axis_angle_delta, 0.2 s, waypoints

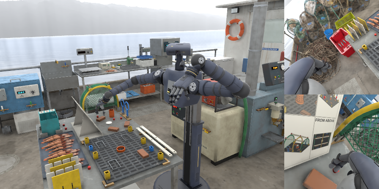R 524 -604 74, 0 0 -100, 51 -86 0, 67, tips 15 6 125, 23 88 125, 6 88 125, -10 40 66, -21 39 60. L 418 445 479, 0 0 -100, -100 0 0, 96, tips 15 12 123, 21 -106 124, 4 -106 125, -13 -107 122, -28 -104 102. Base. Camera 1084 1243 829, -47 -83 -29, -87 50 -3

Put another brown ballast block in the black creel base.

right position: 0.0 -0.9 -0.5; rotation: -0.20 0.00 -0.98 2.3; gripper: 6.6; thumb: 0.0 0.0 0.0; index: 0.0 0.0 -0.1; middle: 0.0 -0.1 0.0; little: 0.0 0.0 0.0
left position: 0.0 0.0 0.0
base: 0.0 0.0 0.0
